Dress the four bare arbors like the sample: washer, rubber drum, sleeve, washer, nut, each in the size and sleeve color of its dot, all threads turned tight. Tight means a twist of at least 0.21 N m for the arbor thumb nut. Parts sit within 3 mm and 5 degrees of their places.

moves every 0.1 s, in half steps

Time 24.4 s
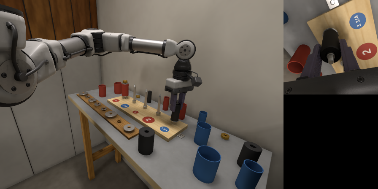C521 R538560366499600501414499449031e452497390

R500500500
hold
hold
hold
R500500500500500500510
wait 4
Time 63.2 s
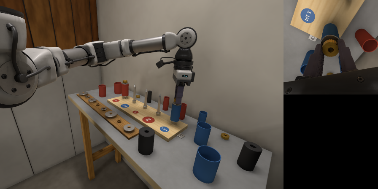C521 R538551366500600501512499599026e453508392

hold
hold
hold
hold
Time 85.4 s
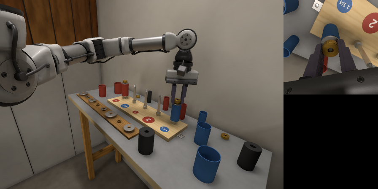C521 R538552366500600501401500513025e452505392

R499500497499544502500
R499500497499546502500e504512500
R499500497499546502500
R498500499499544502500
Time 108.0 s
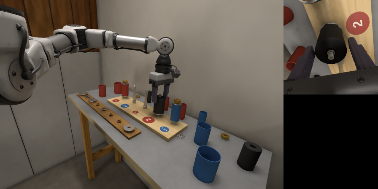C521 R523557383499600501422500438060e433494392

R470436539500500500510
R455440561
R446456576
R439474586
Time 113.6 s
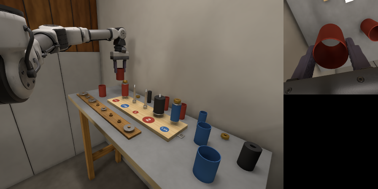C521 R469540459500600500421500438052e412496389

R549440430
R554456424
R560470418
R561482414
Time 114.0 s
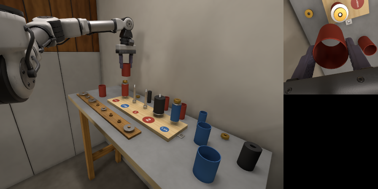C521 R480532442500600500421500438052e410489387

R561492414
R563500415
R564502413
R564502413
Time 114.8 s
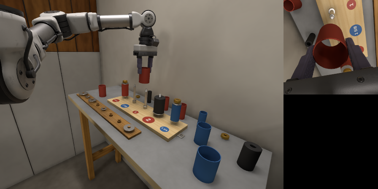C521 R507532405500600500422500438052e418484388

R562502412
R561502414
R558504421
R551510431
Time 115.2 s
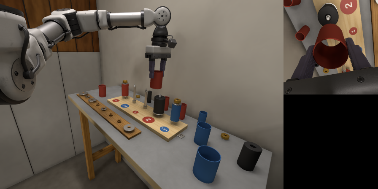C521 R520533388499600500422500438052e428482388

R533522454
R517530475
R506532492
R501528498
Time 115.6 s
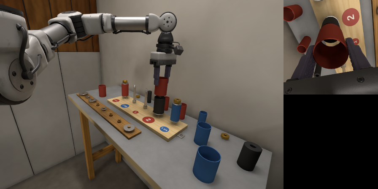C521 R523539383500600500422499438052e433484389

R500516500
hold
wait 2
R499502502
R501504503
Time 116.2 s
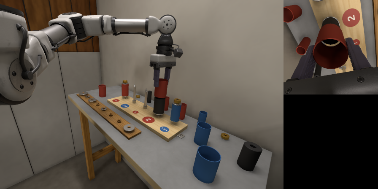C521 R523540383500600500421500438052e433485389

R499506502
R500506500
R500506500
R500506500
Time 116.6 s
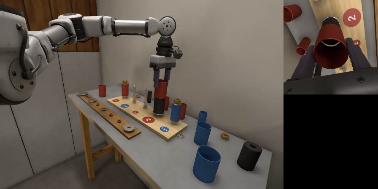C521 R523541383500600500421500438052e433485389

R500508500
R500508500
R500510500
R500512500
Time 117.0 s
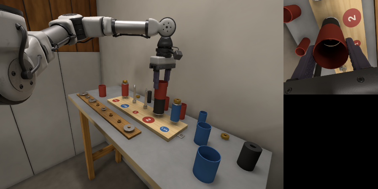C521 R523542383500600500421500438053e433486389

hold
hold
hold
R500506500
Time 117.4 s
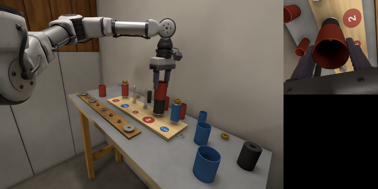C521 R523543383500600500421500438054e433486389

R500496500
R500486500
R500486500
hold
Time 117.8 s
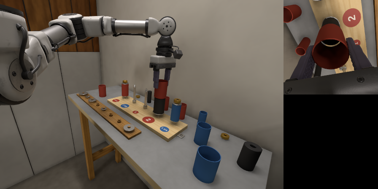C521 R523541383500600500421500438054e433485389

hold
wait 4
R500502500
R500504500
R500506500
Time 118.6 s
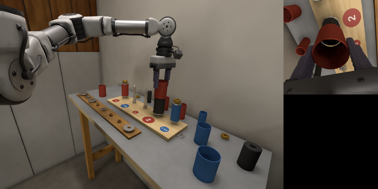C521 R523542383500600500421500438055e433485389

R500506500
R500506500
R500508500
R500508500
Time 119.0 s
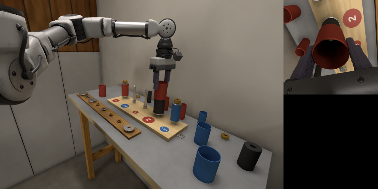C521 R523543383500600500421500438055e433486390

R500506500
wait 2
R500500500
hold
R500508500500500500508
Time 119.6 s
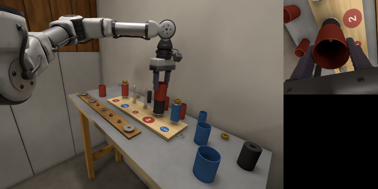C521 R523544383500600500421500438055e433486390

R500522500
R500540500
R500556500
R500560500
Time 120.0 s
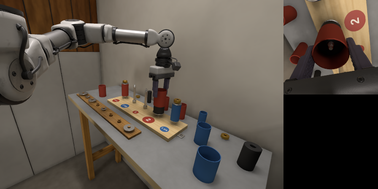C521 R523553383500600500421499438055e433490391

R500550500
R500536500
R500526500
R500514500
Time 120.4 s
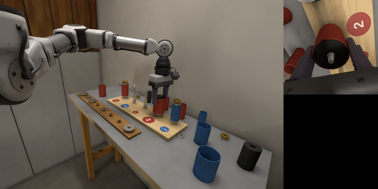C521 R523561383500600500421500438055e433494392

hold
hold
R500502500500500500510
hold
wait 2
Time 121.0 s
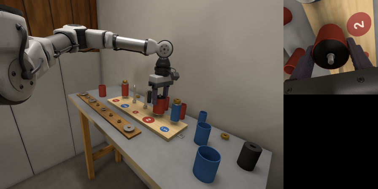C521 R523561383500600500421500438056e433494392

hold
hold
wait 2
R500486500
R497466501
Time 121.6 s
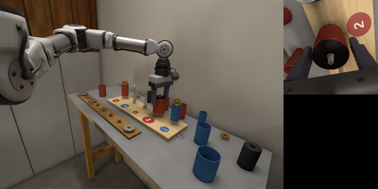C521 R523560383500600500421500438065e433494392

R491438505
R481418511
R461416521
R440430533499500502505
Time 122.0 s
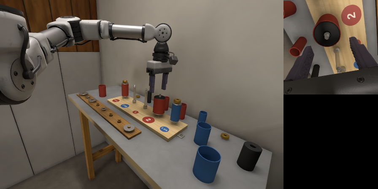C521 R519545385500600500421500438065e428487390

R421458544
R411484550
R409504551500500500500
R409516551
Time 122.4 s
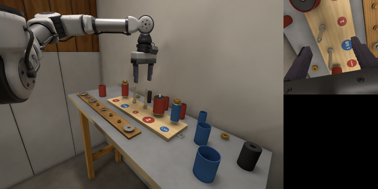C521 R501539395500600500421500438070e411486387

R407522550
R406524552
R408524553
R409522551
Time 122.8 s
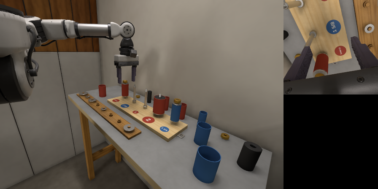C521 R481544406500600500421500438070e394491382

R409522551
R407522550
R406524552
R408524553
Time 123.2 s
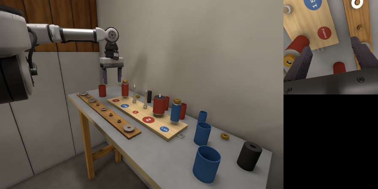C521 R461549417500600499421500438070e381495375

R409522551
R409522551
R409522551
R409522551
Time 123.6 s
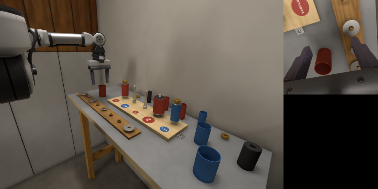C521 R442554428500600499421499438070e373499369

R407522550
R407524550
R409528551
R414534549
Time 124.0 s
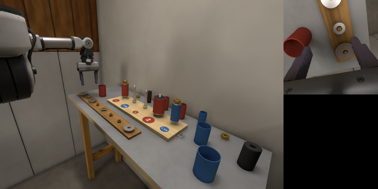C521 R422559439500600499421500438070e369503366

R425542541
R441548531
R466544519
R485532508
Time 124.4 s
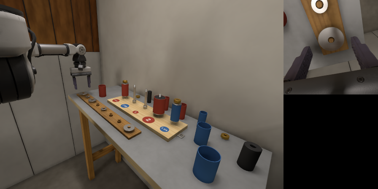C521 R409568446500600499421499438070e368508366

R496516503
hold
hold
hold
R502512501
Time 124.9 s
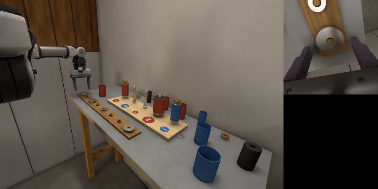C521 R409570446500600500421500438070e367509366

R504526502
R504532500
R502526501
R500514500
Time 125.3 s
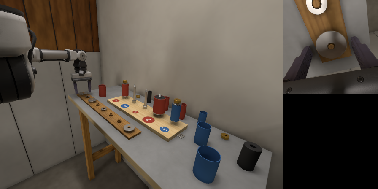C521 R409576447500600499421499438070e368512366

hold
hold
R500500500502500501478
hold
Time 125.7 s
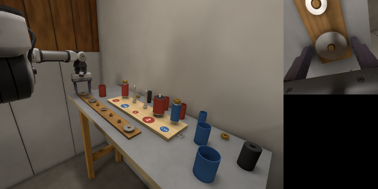C521 R409577447499600500421500438070e368512366

hold
hold
hold
hold
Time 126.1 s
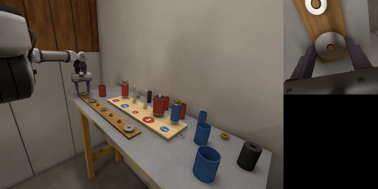C521 R409577447499600500421500438054e368512366

hold
R500500500500500500493
R500500500500500500504
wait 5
R500484500
R504466497
R519440489
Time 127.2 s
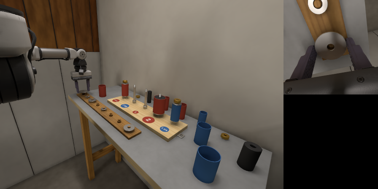C521 R410572446499600500421500438054e367511366

R536424480
R559428466
R576442457
R588456451
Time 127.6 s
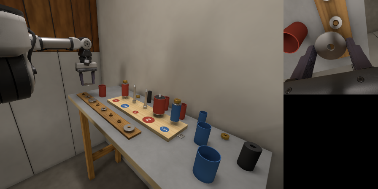C521 R423558439499600501421500438054e368503365

R593466450
R594476448
R595482446
R597484447
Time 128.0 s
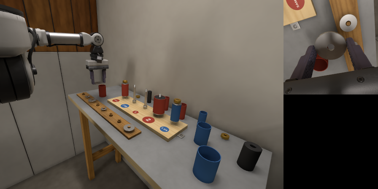C521 R443553427499600501421499438054e373498369

R597484447
R597486447
R595486446
R595486446
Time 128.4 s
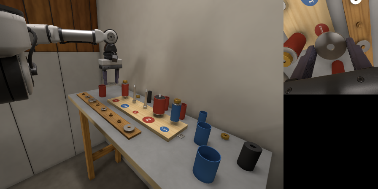C521 R464550416499600500421499438054e381495375

R597486447
R597486447
R597486447
R594486448
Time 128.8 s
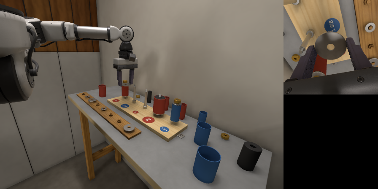C521 R485547404499600501421499438054e395491382

R595486446
R597486447
R597486447
R595486446500502500500
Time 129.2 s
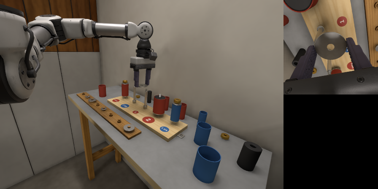C521 R505544393499600501421499438054e413488388

R594488448
R585500452
R573512460
R545522475
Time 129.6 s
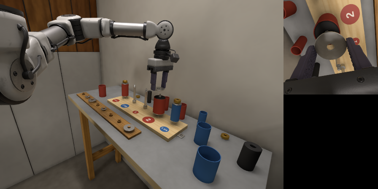C521 R522545384498600501421499439054e431486390

R519524489
R504516497
hold
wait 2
R500502500
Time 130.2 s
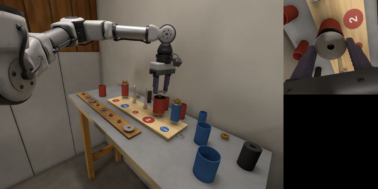C521 R523548383499600501421499439054e433488390

R500504500
R500508500
R500508500
R500510500
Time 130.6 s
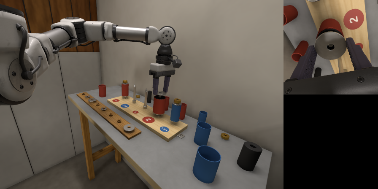C521 R523549383499600501421499439054e433488390

R500510500
R500512500
R500512500
R500510500
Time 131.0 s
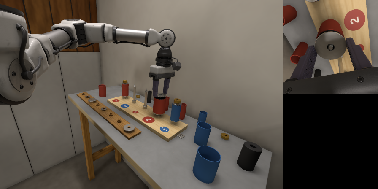C521 R523551383499600501421499439054e433490391

R500506500
R500506500
R500506500
R500506500
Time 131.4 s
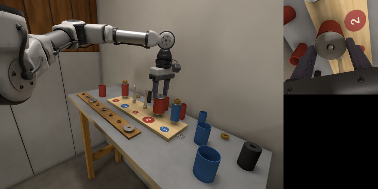C521 R523553383499600501421499439054e433490391

hold
hold
R500500500499500502510
hold
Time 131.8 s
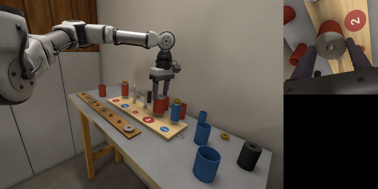C521 R523553383498600501421499439054e434490391

R500500500500500500500
hold
hold
hold
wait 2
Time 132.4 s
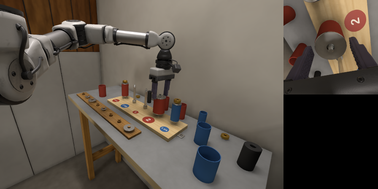C521 R523553383498600501421499439064e434490391

R501486498
R506470496500504500500
R524456483500512500500
R547452467500518500479
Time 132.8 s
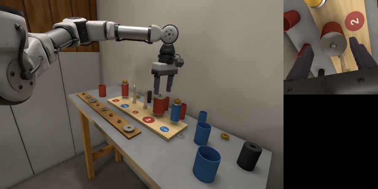C521 R527546380498600501418499443064e436488390

R570466452500520500500
R581484442500522500500
R588500438500522500500
R589508439498522499500
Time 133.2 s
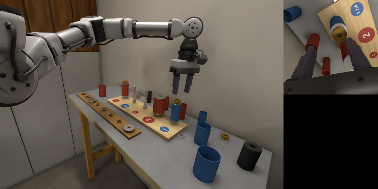C521 R544543368498600501410499457046e454487387

R588514438498524499500
R588516438501524498500
R588518438501522498500
R588518438501522498500
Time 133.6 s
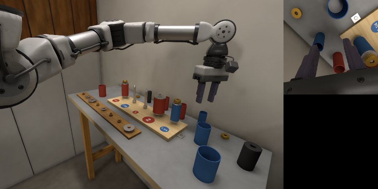C521 R563547355499600501404499473043e474490381

R588522438498524499500
R585526439498524499500
R584532441501522498500
R583538442501522498500
